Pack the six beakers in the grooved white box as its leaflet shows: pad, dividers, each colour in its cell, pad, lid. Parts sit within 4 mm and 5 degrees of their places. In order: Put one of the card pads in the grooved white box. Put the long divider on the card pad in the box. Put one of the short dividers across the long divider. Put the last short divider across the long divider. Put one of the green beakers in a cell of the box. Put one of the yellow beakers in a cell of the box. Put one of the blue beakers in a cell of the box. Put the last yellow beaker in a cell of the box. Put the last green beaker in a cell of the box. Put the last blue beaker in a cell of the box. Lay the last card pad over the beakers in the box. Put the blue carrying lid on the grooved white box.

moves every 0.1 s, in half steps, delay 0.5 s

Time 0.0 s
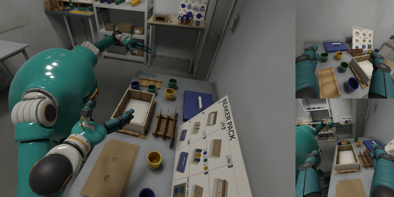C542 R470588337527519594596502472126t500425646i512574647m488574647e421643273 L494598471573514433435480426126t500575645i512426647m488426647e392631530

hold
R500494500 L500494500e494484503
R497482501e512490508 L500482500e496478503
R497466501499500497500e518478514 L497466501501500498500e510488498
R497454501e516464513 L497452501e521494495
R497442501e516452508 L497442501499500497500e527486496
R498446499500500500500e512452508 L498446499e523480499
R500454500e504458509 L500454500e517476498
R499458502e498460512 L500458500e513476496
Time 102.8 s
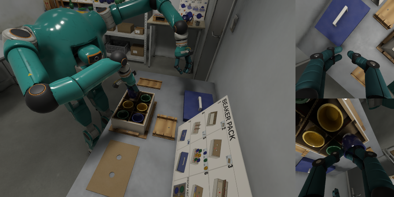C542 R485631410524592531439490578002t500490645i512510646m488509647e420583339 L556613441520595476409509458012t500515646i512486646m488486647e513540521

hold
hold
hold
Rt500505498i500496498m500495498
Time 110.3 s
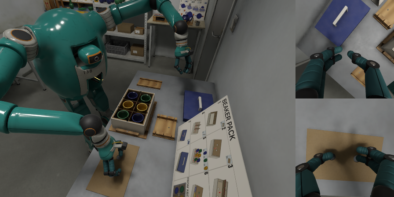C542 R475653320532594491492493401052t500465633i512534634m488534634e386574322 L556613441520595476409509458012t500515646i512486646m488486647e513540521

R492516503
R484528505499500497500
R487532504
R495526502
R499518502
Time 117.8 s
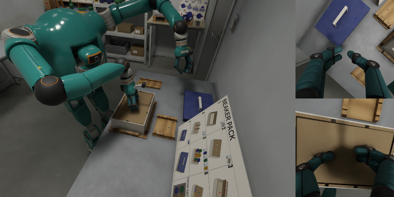C542 R489640395527596491493492401052t500465632i512530629m488538639e427576343 L556613441520595476409509458012t500515646i512486646m488486647e513540521

R503478499
R502462501t500501500
R502448501t500502500
R500450500i500503504m500500499
R500462500t500501500m500495495e500470500
R500476500t500501500i500503504m500494494
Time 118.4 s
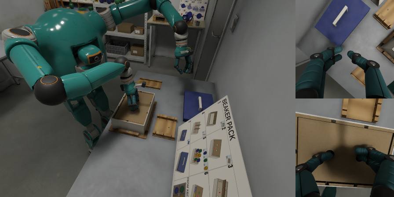C542 R489637395527596491493492401057t500461633i512530629m488539640e427574342 L556613441520595476409509458012t500515646i512486646m488486647e513540521

Rt500501500
Rt500501500i500501501
hold
hold
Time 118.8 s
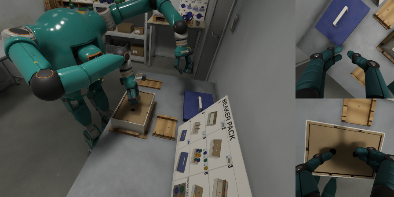C542 R489627395528596491494492401056t500463633i512533632m488539638e427568342 L556613441520595476409509458012t500515646i512486646m488486647e513540521

B502498495
B509493481
B518486463
B523481450
B524480448
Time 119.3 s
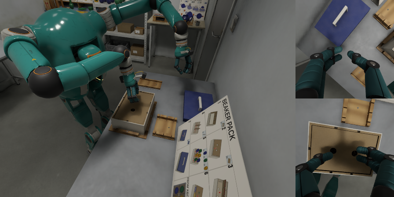C542 R489626395528596491494492401053t500464633i512534634m488535634e427567342 L556613441520595476409509458012t500515646i512486646m488486647e513540521

R499500497 B520484457
B512490473
hold
hold
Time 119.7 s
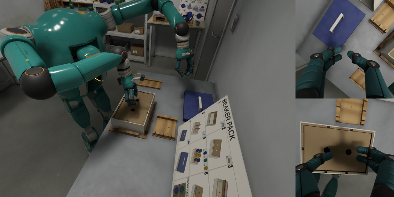C542 R486626383527596488486492401053t500464633i512534634m488535634e418567332 L556613424519595474407509465012t500515646i512486646m488486647e521540502

hold
hold
hold
hold
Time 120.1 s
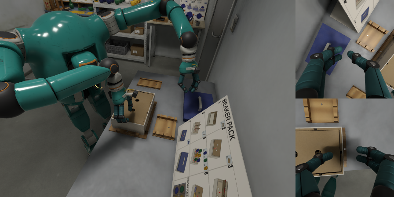C542 R480626362525596486475492403053t500464633i512534634m488535634e409567323 L554613395516595473403509476012t500515646i512486646m488486647e527540482

hold
hold
R488496485499502497500 L514510507502506501500t500507500i500493501m500493500
R474492464 L531522514504512502500
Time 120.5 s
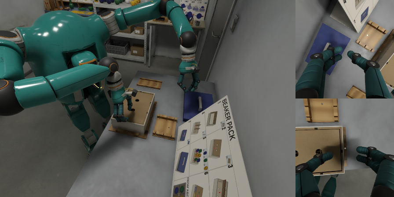C542 R480626364525596486476492403053t500464633i512534634m488535634e410567324 L554613397516595473403509476012t500515646i512486646m488486647e527540484

R457486444500504496500 L551536524506520505500i500494500
R445482429499506493500 L565544531508528506500
R438480419497506492500 L573550538508532506500
R436478415497506492500 L576554537506534505500
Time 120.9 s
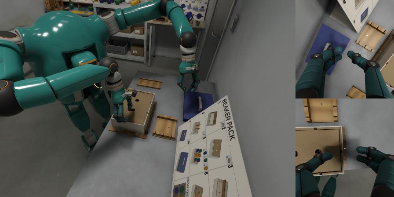C542 R480626364526596486475492403053t500464633i512534634m488535634e408567323 L554613397516595473403509476013t500515646i512486646m488486647e527541484

R434478414497508492500 L574554536506532505500
R434478414499508493500 L562552532504528505500
R436480415499506493500 L543542522503522504500
R434478414497506492500 L525532513502516501500
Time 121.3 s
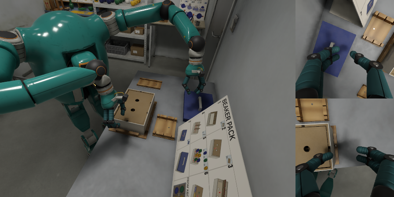C542 R470623350529594484471492404053t500464633i512534634m488535634e390564315 L566622403507597476400506494026t500522646i512479647m488479647e529548481

R434478414497506492500e393466512 L511516506
R434480414499508493500
R436484420499508493500
R444488426499506493500
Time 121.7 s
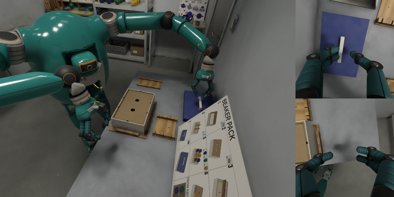C542 R456618332534592481466493406053t500464633i512534634m488535634e366560311 L580633410497598479401500516026t500522646i512479646m488479647e530560473

R459498445499504493500
R474510467
R488510485
hold
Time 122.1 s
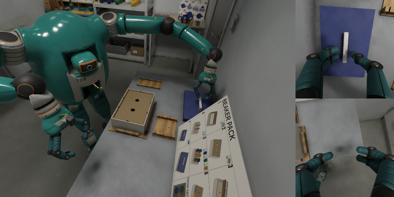C542 R441613313539589478461494408053t500464633i512534634m488535634e344553315 L582636411496598479402500521026t500522646i512479646m488479647e530562472

hold
hold
hold
hold
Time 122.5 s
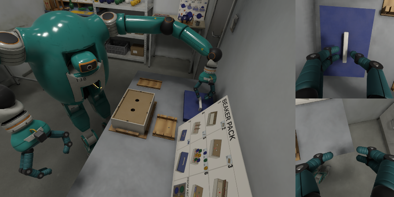C542 R434613303542588476458495409053t500464633i512534634m488535634e336551318 L582636411496598479402500521026t500522646i512479646m488479647e530562472

L503498499
hold
L500500500
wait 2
L497510494502502501500
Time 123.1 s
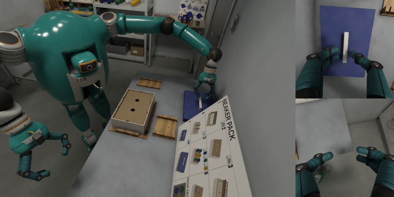C542 R433613303542588476458495409053t500464633i512534634m488535634e336551318 L583636411496598479402500521026t500522646i512479646m488479647e530562471

L495522488501504503500
L494532490
L496534495
L499528497
L500522500
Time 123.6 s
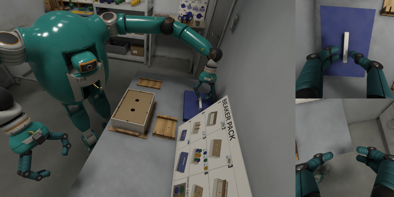C542 R434613303542588476458495409053t500464633i512534634m488535634e336551318 L582637410496598480402500521026t500522646i512479646m488479647e530562471

hold
hold
hold
L500500500
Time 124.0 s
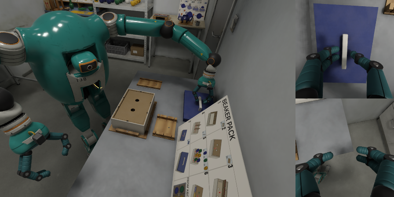C542 R434613303542588476458495409053t500464633i512534634m488535634e336552318 L582643409495598480403499522026t500522646i512479646m488479647e530566468

Lt500496500i500504500m500505500
Lt500495500i500505500m500506500
Lt500495500m500506500
Lt500495500i500505500m500506500
Lt500495500i500505500m500506500
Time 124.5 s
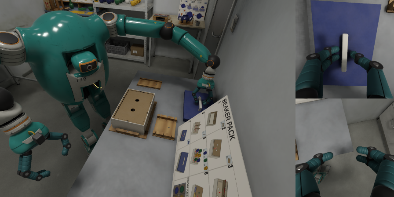C542 R434613303542588476458495409053t500464633i512534634m488535634e336551318 L581645409495598480403499522026t500522646i512479646m488479647e530567468

Lt500495500i500505500m500506500
Lt500500499i500505500m500501499
Lt500496498i500502499m500504498
Lt500490496i500505497m500508496
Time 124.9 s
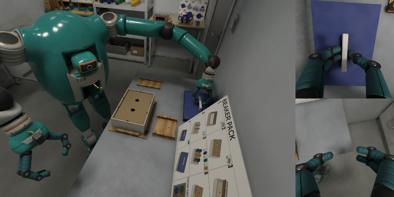C542 R434613303542588476458495409053t500464633i512534634m488535634e336551318 L581645409495598480403499522015t500516646i512484646m488485647e530567468

Lt500485494i500508496m500511496
Lm500511496
Li500509497
L500496500
L500480500
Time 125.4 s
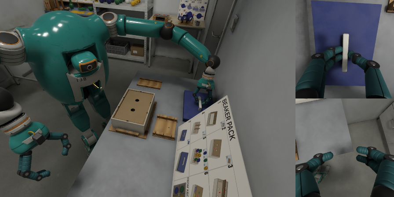C542 R434614303542588476458495409053t500464633i512534634m488535634e336552318 L581645409494598480403499522010t500515646i512487646m488488647e530567468

L496460500
L468446501e501448537
L436444505
L413448507500502500500
L402458508
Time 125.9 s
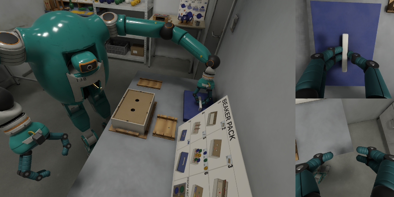C542 R434613303542588476458495409053t500464633i512534634m488535634e336552318 L581644409495598480403499522009t500513645i512487646m488488647e530566468

L399460504501502503500
L397462499
L395466491499502502500
L396468484499502502500
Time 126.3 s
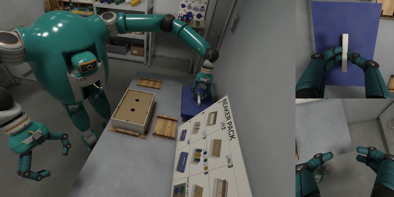C542 R434613303542588476458495409053t500464633i512534634m488535634e336551318 L572633410495598480403500522009t500513645i512487646m488488647e530554480

L396472475e494474503
L398476467501502503500e498476483
L402480459e500480469
L405482453
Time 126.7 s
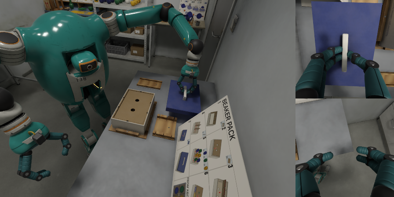C542 R434613303542588476458495409053t500464633i512534634m488535634e336551318 L550624411495598480403500524009t500513645i512487646m488488647e527546490

L408488452499502502500
L416494457
L438502468
L463510481
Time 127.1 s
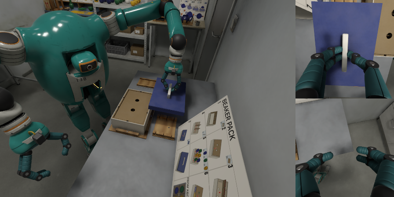C542 R433614303542588476458495409053t500464633i512534634m488535634e336551318 L528619405495598480403500525009t500513645i512487646m488488647e526541488

L484510492
hold
hold
hold
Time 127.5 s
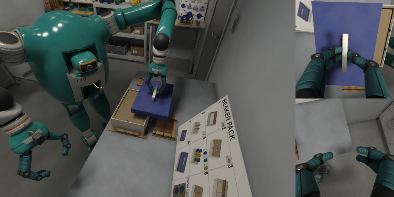C542 R433613303542588476458495409053t500464633i512534634m488535634e336551318 L509617396494598480403500526009t500513645i512487646m488488647e527540477

hold
hold
hold
L479502501500502500500
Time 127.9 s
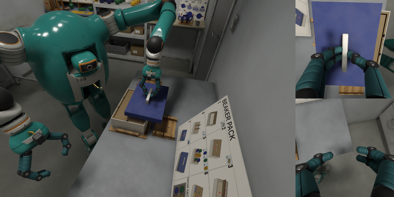C542 R434613303542588476458495409053t500464633i512534634m488535634e336551318 L506618394494598480403499526009t500513645i512487646m488488647e527540476

L456504502
L436506503498502499500e497490480
L426508504e496490473
L440512503499502502500e498498474
L463516501499502502500
L484518501
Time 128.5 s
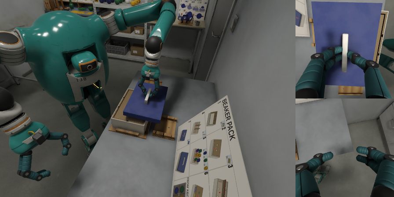C542 R434613303542588476458495409053t500464633i512534634m488535634e336551318 L501619394494598480404499526009t500513645i512487646m488488647e527540474

L493516501
L494512499
L493508496
L496508495501500498500
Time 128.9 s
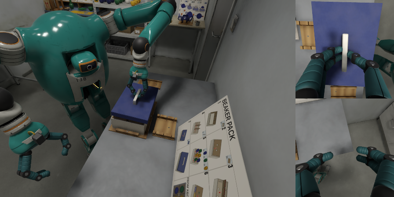C542 R433614303542588476458495409053t500464633i512534634m488535634e336552318 L489621395494598479404500528009t500513645i512487646m488488647e527539469

L496510498502500496500
L498516499501500494500t500488495i500510496
L497522501501500494500
L499522502
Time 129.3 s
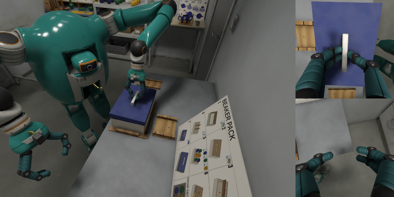C542 R434613303542588476458495409053t500464633i512534634m488535634e336551318 L487624395493597479404499528009t500513645i512487646m488488647e527541468

L500520500
L500516500
L500510500
hold
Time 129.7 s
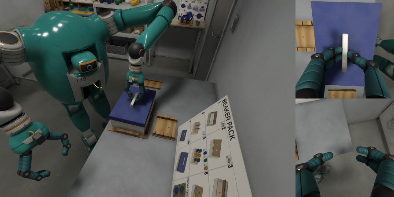C542 R433613303542588476458495409053t500464633i512534634m488535634e336551318 L487628394497598480404503528009t500513645i512487646m488488647e527542464

L499506502
hold
hold
Lt500494498i500505498m500505498
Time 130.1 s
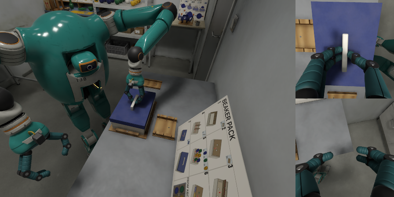C542 R433613303542588476458495409053t500464633i512534634m488535634e336551318 L487631394498598479404503528009t500513645i512487646m488488647e527544463

Lt500501500i500501500m500501500
Lt500502500i500499500m500499500
Lt500503500i500497500m500497500
Lt500503500i500496500m500496500
L500500500t500506500i500493500m500492500
Li500495500m500494500
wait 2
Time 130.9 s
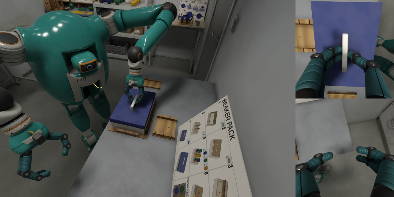C542 R434614303542588476458495409053t500464633i512534634m488535634e336552318 L487631394497598480404503528013t500515645i512486647m488486647e527544463

hold
hold
hold
hold
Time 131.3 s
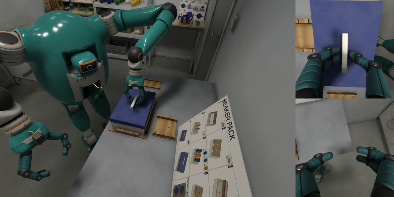C542 R434613303542588476458495409053t500464633i512534634m488535634e336551318 L487631394497598480404503528024t500521645i512480646m488480647e527544463

hold
L500488500
L500468500
L500442500498500499500
L499418497493500496500e490450528
L498406499486500493500e488446541
L496410503477500488500e489454553
L498426504472500488500
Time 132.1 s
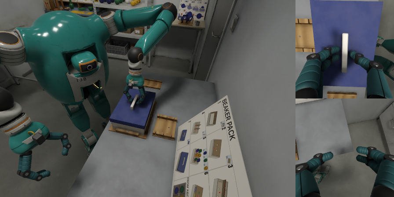C542 R434613303542588476458495409053t500464633i512534634m488535634e336551318 L487629394497598480404503527026t500522645i512479646m488479647e527543464

L499446502476500490500
L500468500486500493500
hold
hold
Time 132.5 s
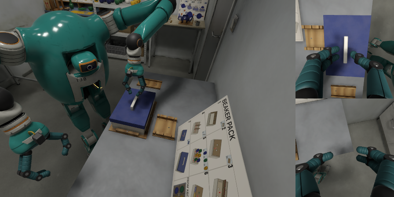C542 R433613303542588476458495409053t500464633i512534634m488535634e336551318 L486612394501596472404509527026t500522645i512479646m488479647e524532473

L501500498
hold
hold
hold
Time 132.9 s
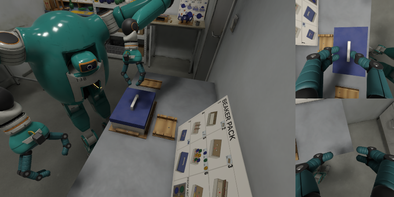C542 R434613303542588476458495409053t500464633i512534634m488535634e336551318 L486601395508590458405520525026t500522645i512479646m488479647e523530479

hold
hold
hold
hold
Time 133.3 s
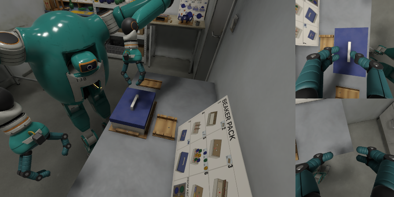C542 R434613303542588476458495409053t500464633i512534634m488535634e336551318 L487601394508590458405520525026t500522645i512479646m488479647e523530479

hold
hold
hold
hold
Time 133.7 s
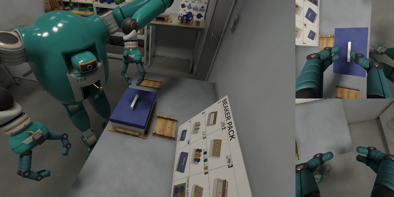C542 R434613303542588476458495409053t500464633i512534634m488535634e336551318 L487601394508590458405520525026t500522645i512479646m488479647e523530479

hold
hold
hold
hold
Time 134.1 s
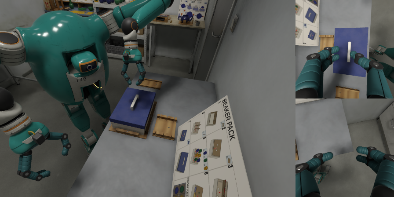C542 R434613303542588476458495409053t500464633i512534634m488535634e336551318 L487601394508590458405520525026t500522645i512479646m488479647e523530479

done
